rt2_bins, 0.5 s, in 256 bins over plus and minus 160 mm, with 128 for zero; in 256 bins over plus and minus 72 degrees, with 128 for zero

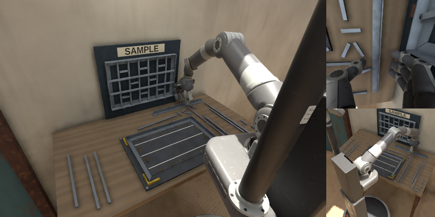R 816 30 64, 15 5 -99, 94 32 16, 67, tips 0 -53 176, 30 37 178, 0 38 178, -30 35 178. Base. Camera -252 412 680, 83 -18 -53, -20 -98 3

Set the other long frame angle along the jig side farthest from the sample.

0 130 128 126 128 128 128 210 128 141 128 128 118 128 128 116 128 128 120 128 128 128 128
